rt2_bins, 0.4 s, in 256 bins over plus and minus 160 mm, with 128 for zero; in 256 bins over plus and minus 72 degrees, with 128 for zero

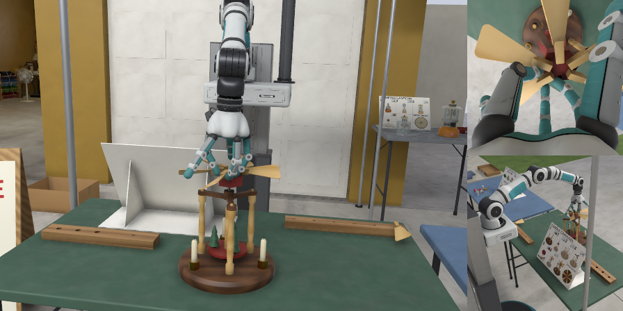R 767 79 268, -2 -4 -100, 28 96 -5, 25, tips 0 -19 147, 109 -35 133, 13 18 146, -11 16 147, -112 -36 130. Base. Camera 1734 235 529, -97 -14 -22, -15 99 3

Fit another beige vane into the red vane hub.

0 129 130 136 128 128 128 212 128 128 128 130 128 126 128 128 128 128 128 128 128 128 128 128 128 128
